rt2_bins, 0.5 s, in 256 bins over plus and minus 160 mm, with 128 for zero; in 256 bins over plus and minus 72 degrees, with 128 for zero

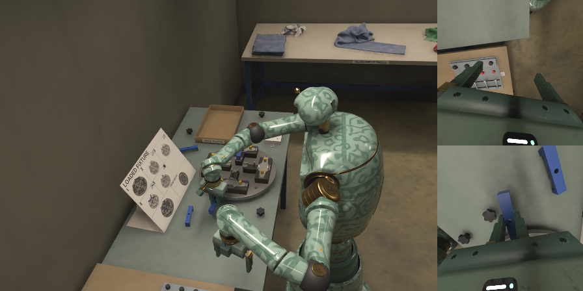R 514 76 906, 1 0 -100, 98 -21 1, 20. L 341 451 1045, 0 0 -100, -94 34 0, 110. Base. Camera 106 1190 2126, 25 -76 -61, -97 -24 -9

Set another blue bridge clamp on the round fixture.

0 104 75 168 128 128 91 255 128 128 128 128 128 128 0 128 128 128
